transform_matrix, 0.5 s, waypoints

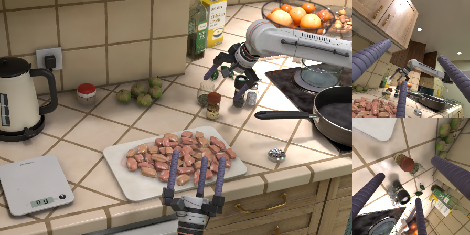R 624 -601 145, 48 -20 -86, 76 58 29, 116. L 511 -111 210, 16 -64 75, -90 22 38, 116. Camera 137 965 1102, 32 -76 -56, -91 -41 5
right matrix: -0.435 0.763 0.478 0.624 0.792 0.577 -0.200 -0.601 -0.428 0.291 -0.856 0.145; gripper: 0.116
left matrix: 0.405 -0.900 0.164 0.511 0.741 0.218 -0.635 -0.111 0.536 0.378 0.755 0.210; gripper: 0.116

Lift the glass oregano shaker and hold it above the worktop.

right matrix: -0.675 0.654 0.341 0.659 0.567 0.756 -0.327 -0.606 -0.472 -0.028 -0.881 0.135
left matrix: 0.553 -0.818 0.159 0.488 0.735 0.389 -0.555 -0.157 0.391 0.424 0.817 0.192
